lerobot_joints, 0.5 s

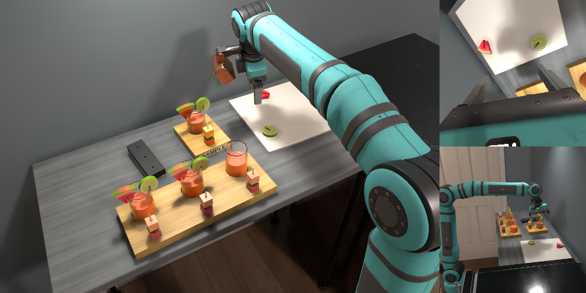R joints -4 1 92 -7 75 -78, 714 16 1024, 20 -10 -97, -97 12 -21, 99. Base. Camera -83 330 1625, 69 -18 -70, -29 -96 -5
{"j1.pos": -3.7, "j2.pos": 1.1, "j3.pos": 92.4, "j4.pos": -6.9, "j5.pos": 75.1, "j6.pos": -77.6, "grip.pos": 90, "forward.pos": 0.0, "left.pos": 0.0, "turn_left.pos": 0.0}

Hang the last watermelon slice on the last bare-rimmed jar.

{"j1.pos": -0.5, "j2.pos": 14.5, "j3.pos": 82.2, "j4.pos": -15.2, "j5.pos": 83.3, "j6.pos": -80.9, "grip.pos": 90, "forward.pos": -0.2, "left.pos": 0.0, "turn_left.pos": 0.0}
